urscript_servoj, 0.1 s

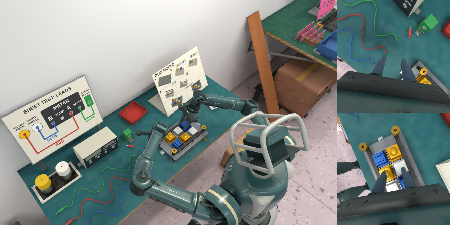R joints 69 34 -62 91 -97 84 -27, 522 -95 122, 9 40 -91, 98 -20 0, 41. L joints 101 33 -103 95 -101 83 94, 538 166 134, 28 17 -95, 51 -86 0, 41. Torso joints 399. Base. Camera -60 649 1362, 44 -46 -77, -69 -73 4
servoj([1.2023, 0.5952, -1.0784, 1.5838, -1.6883, 1.4630, -0.4791]) # right
rq_move(161) # right
servoj([1.7544, 0.5751, -1.7973, 1.6628, -1.7622, 1.4519, 1.6405]) # left
rq_move(159) # left
set_torso([0.399])
set_base([0.000, 0.000, 0.0000])

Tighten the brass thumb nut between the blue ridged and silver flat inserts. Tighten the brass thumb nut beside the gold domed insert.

servoj([1.2807, 0.5714, -1.1275, 1.4387, -1.6881, 1.5829, -0.6540]) # right
servoj([1.7098, 0.4206, -1.7524, 1.4438, -1.6595, 1.4942, 1.6932]) # left
set_base([0.000, 0.000, 0.0001])
